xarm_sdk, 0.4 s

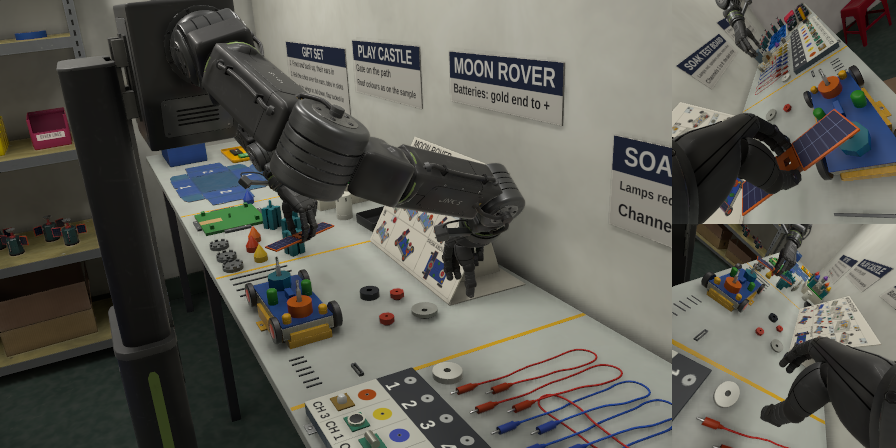R 386 -361 982, 0 0 -100, 17 98 0, 54, tips 13 6 105, 20 72 105, 5 72 105, -8 33 56, -18 32 50. L 263 107 939, 0 0 -100, -41 91 0, 24, tips 13 -20 104, 20 -56 105, 5 -57 105, -9 -36 47, -18 -35 43. Base. Camera -120 -1171 1451, 32 88 -35, 92 -38 -9
right.set_servo_cartesian([386.0, -361.1, 981.8, -179.9, 0.3, 170.0])
right.set_gripper_position(565)
right.move_thumb(12.6, 6.2, 104.7)
right.move_index(19.8, 72.4, 105.1)
right.move_middle(5.4, 72.3, 105.1)
right.move_ring(-8.4, 33.4, 55.6)
right.move_little(-17.9, 32.5, 49.7)
left.set_servo_cartesian([263.5, 106.9, 939.2, -179.9, 0.2, -155.5])
left.set_gripper_position(248)
left.move_thumb(12.9, -20.1, 104.4)
left.move_index(19.9, -55.8, 105.4)
left.move_middle(4.9, -56.8, 105.3)
left.move_ring(-8.8, -35.7, 46.8)
left.move_little(-18.3, -35.2, 42.9)
base.move(0.0, 0.0, 0.0)

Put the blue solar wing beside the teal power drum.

right.set_servo_cartesian([386.1, -361.4, 981.6, -179.9, 0.3, 170.0])
right.set_gripper_position(569)
right.move_thumb(12.6, 6.5, 104.7)
right.move_index(19.8, 72.6, 105.1)
right.move_middle(5.4, 72.5, 105.1)
right.move_ring(-8.4, 33.4, 55.7)
right.move_little(-17.7, 32.5, 49.8)
left.set_servo_cartesian([205.1, 73.3, 949.6, -179.8, 0.0, -175.5])
left.set_gripper_position(92)
left.move_thumb(13.7, -33.5, 101.3)
left.move_index(19.0, -48.7, 103.5)
left.move_middle(5.5, -51.8, 102.9)
left.move_ring(-8.9, -36.0, 46.5)
left.move_little(-18.0, -35.0, 43.2)
base.move(0.0, 0.1, 0.0)
